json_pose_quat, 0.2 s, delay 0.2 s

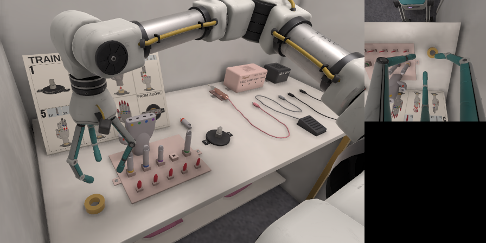R 470 103 120, -1 0 -100, 52 86 -1, 60, tips 0 -36 199, 32 18 199, -32 18 199. Camera 68 182 525, 67 -48 -56, -54 -84 8
{"arm": {"position": [0.470, 0.103, 0.120], "rotation": [0.002, -0.269, -0.963, 0.003], "gripper": 0.060, "thumb": [0.000, -0.036, 0.199], "index": [0.032, 0.018, 0.199], "middle": [-0.032, 0.018, 0.199]}}

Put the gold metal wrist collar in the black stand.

{"arm": {"position": [0.470, 0.135, 0.059], "rotation": [0.001, -0.269, -0.963, -0.002], "index": [0.031, 0.018, 0.199], "middle": [-0.031, 0.018, 0.199]}}
